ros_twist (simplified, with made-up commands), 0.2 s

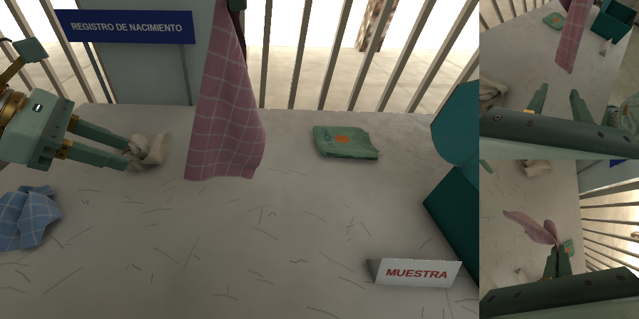R 548 24 393, 50 -8 -86, 86 0 51, 2. L 479 208 198, 30 -67 -67, -91 -41 1, 43. Base. Head 3 42. Camera 220 5 426, 74 4 -67, 5 -100 0

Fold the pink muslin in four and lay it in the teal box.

right_twist: {linear: {x: 0.000, y: 0.000, z: 0.000}, angular: {x: 0.00, y: 0.00, z: 0.00}}
right_gripper: {position: 0.000}
left_twist: {linear: {x: -0.028, y: -0.092, z: -0.048}, angular: {x: -0.32, y: -0.17, z: 0.10}}
left_gripper: {position: 0.045}
cmd_vel: {linear: {x: 0.000, y: 0.000}, angular: {z: 0.00}}
head: {pan: 0.00, tilt: 0.00}
